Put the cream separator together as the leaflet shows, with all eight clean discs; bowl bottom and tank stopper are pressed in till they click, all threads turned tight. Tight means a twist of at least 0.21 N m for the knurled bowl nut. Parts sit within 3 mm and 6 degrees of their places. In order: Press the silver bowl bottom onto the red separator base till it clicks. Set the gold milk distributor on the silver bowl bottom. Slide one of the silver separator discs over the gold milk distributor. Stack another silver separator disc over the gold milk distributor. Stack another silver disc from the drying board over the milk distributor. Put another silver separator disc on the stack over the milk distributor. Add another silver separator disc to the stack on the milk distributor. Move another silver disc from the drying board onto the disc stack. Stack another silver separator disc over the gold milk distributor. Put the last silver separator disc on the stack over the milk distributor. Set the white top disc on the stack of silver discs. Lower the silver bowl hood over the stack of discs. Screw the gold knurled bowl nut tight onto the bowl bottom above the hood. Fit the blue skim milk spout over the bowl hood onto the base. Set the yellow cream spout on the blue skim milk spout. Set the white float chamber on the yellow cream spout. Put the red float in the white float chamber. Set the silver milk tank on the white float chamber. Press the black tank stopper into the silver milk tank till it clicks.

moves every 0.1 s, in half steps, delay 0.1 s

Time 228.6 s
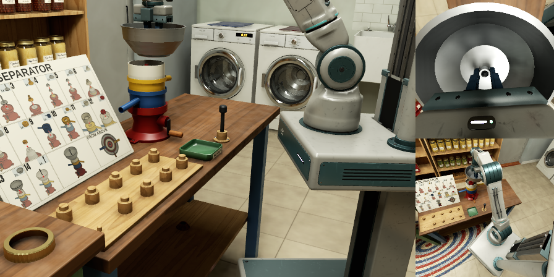C520 R458549572500600500591500458023e527470529

R482506457
R489504479
R494502492
hold
hold
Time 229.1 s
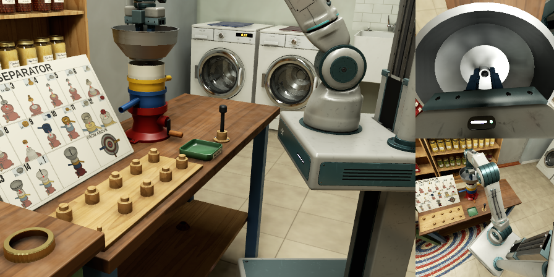C520 R455549564500600500591500458023e526470527

R496514502
R496526502
R496528502
R497520500
hold
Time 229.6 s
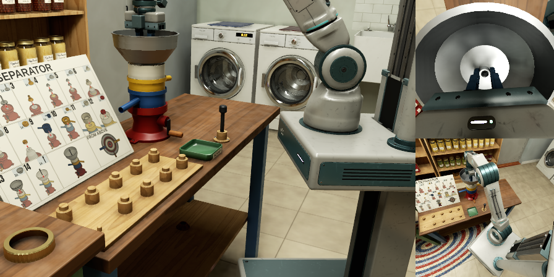C520 R455553564500600500591500458023e525471527

hold
hold
R499502501500500500522
hold
hold
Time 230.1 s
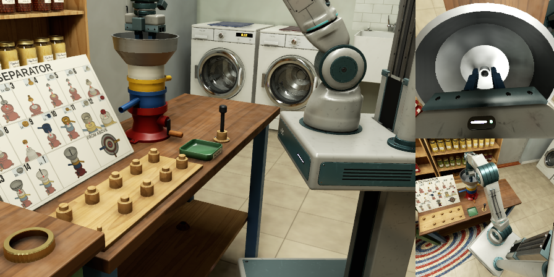C520 R455554564500600500591500458045e525470527

R496504502
R496500502
R497484500
R504464498
R517442496
R532426497
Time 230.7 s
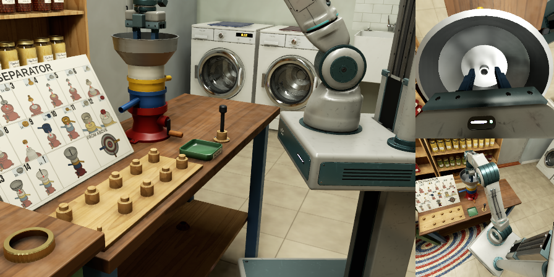C520 R456549564500600500591500458045e528468526

R553418494
R573418493
R594440490
R610472487
R611508486
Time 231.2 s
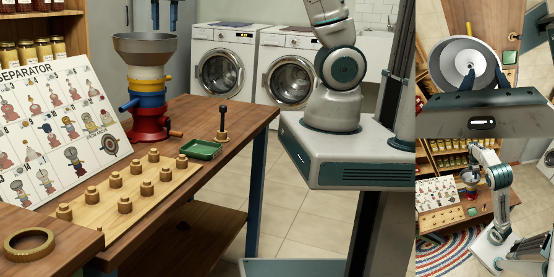C520 R475531561499600500591501459045e551457523

R604536488
R582572492
R561598495
R549612496
R548614494
